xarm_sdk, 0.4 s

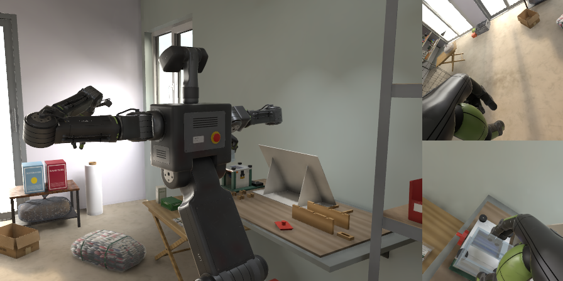R 366 -525 224, 21 0 -98, -9 -100 -2, 52, tips 15 13 125, 24 79 125, 6 79 125, -10 42 56, -22 42 51. L 329 328 353, 0 0 -100, -94 -34 -1, 9, tips 15 -29 124, 15 -64 125, 7 -44 74, -10 -40 66, -22 -39 60. Base. Camera -1078 852 571, 75 -65 -14, -66 -75 0
right.set_servo_cartesian([366.1, -525.1, 223.6, -179.1, -12.0, -5.5])
right.set_gripper_position(456)
right.move_thumb(15.2, 12.8, 124.5)
right.move_index(23.8, 79.3, 125.2)
right.move_middle(6.4, 79.3, 125.2)
right.move_ring(-10.1, 42.2, 56.0)
right.move_little(-22.1, 42.0, 50.5)
left.set_servo_cartesian([329.1, 328.5, 353.0, -179.7, 0.2, -70.4])
left.set_gripper_position(84)
left.move_thumb(15.1, -29.5, 124.2)
left.move_index(15.4, -64.1, 125.4)
left.move_middle(6.6, -43.9, 74.3)
left.move_ring(-10.2, -40.0, 65.6)
left.move_little(-21.7, -38.9, 59.5)
base.move(0.0, 0.0, 0.0)

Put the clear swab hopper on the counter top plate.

right.set_servo_cartesian([350.5, -589.8, 198.7, -179.3, -12.4, -6.6])
right.set_gripper_position(328)
right.move_thumb(15.9, 24.6, 123.5)
right.move_index(22.7, 73.2, 125.2)
right.move_middle(6.2, 73.0, 124.1)
right.move_ring(-10.2, 42.3, 55.9)
right.move_little(-21.6, 41.6, 50.6)
left.set_servo_cartesian([328.8, 328.0, 353.2, -179.7, 0.2, -70.4])
left.set_gripper_position(82)
left.move_thumb(15.0, -29.7, 124.1)
left.move_index(15.4, -63.8, 125.3)
left.move_middle(6.6, -43.9, 74.4)
left.move_ring(-10.2, -39.9, 65.7)
left.move_little(-21.7, -39.7, 58.7)
